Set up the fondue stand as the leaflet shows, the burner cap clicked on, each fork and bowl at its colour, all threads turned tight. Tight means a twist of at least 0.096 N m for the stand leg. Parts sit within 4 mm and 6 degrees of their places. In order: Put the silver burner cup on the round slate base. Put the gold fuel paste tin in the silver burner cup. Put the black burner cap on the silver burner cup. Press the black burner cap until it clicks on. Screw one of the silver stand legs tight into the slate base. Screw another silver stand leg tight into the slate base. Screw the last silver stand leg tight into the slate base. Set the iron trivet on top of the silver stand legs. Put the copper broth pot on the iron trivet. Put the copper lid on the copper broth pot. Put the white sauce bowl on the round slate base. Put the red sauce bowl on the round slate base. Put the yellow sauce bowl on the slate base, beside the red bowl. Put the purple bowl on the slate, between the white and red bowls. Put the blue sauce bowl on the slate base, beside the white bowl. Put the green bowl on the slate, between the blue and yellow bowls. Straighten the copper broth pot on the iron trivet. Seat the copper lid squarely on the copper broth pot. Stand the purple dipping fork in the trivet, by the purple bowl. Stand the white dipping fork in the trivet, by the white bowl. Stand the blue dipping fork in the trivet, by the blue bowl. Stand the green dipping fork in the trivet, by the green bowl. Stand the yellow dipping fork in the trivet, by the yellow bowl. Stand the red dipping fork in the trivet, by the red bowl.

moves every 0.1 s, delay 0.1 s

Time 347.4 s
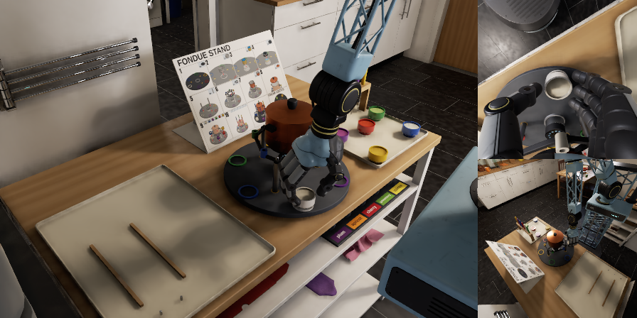C535 R546660455490599505402491480067t500456676i530540677m500546678r470540678e586481448

R500476502m500503500e523485488
R500476501500500500500m500499500
R500474499m500498500e526485486
R500468500i500501500m500498500e526481479
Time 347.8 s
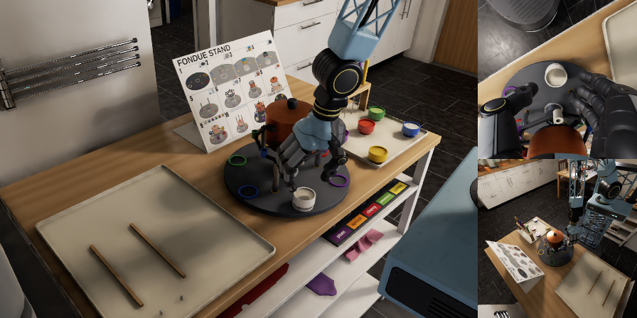C535 R546649455490599505402491480075t500451676i530547678m500549678r470547679e596474442

R500463500e527479473
R501461502500501500500e525478468
R503459505500504500500e520477462
R505457508500508500500e515476456
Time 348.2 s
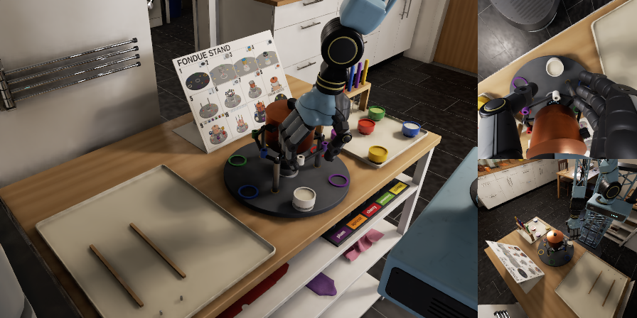C535 R546631456490599506402491482074t500451676i530547678m500548678r470547679e606463427

R511459518499518500500e509479456
R519463531498531499500e505484462
R526471541498541499500e502491477
R531483547498548499500e499498494
